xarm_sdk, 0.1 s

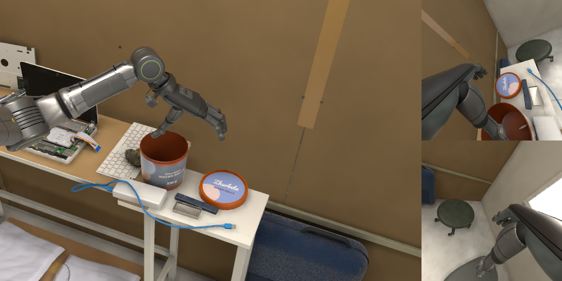R 688 -495 233, 0 0 -100, 100 0 0, 114, tips 18 -13 147, 25 124 148, 5 125 149, -15 125 145, -33 123 122. L 719 499 177, -1 -1 -100, -93 36 0, 114, tips 18 36 134, 25 -146 134, 4 -146 135, -15 -147 129, -35 -144 105. Camera 262 -434 1067, 37 66 -65, 90 -42 9
right.set_servo_cartesian([688.0, -494.6, 232.7, -179.8, 0.1, 90.0])
right.set_gripper_position(850)
right.move_thumb(17.7, -12.6, 147.0)
right.move_index(25.1, 124.1, 148.4)
right.move_middle(4.7, 124.6, 149.1)
right.move_ring(-14.9, 125.1, 144.7)
right.move_little(-33.4, 122.9, 122.4)
left.set_servo_cartesian([718.6, 499.5, 176.9, 179.8, -0.4, -111.4])
left.set_gripper_position(850)
left.move_thumb(18.0, 35.5, 133.8)
left.move_index(24.7, -146.0, 133.8)
left.move_middle(4.5, -146.4, 134.6)
left.move_ring(-14.6, -147.0, 129.4)
left.move_little(-34.8, -143.6, 105.4)

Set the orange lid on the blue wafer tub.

right.set_servo_cartesian([687.9, -494.5, 232.7, -179.9, 0.0, 90.0])
left.set_servo_cartesian([770.9, 455.2, 175.6, 180.0, 0.0, -113.4])
left.move_thumb(18.1, 35.4, 132.7)
left.move_index(24.7, -144.6, 134.4)
left.move_middle(4.5, -145.2, 135.2)
left.move_ring(-14.6, -146.5, 130.5)
left.move_little(-34.1, -142.3, 107.1)
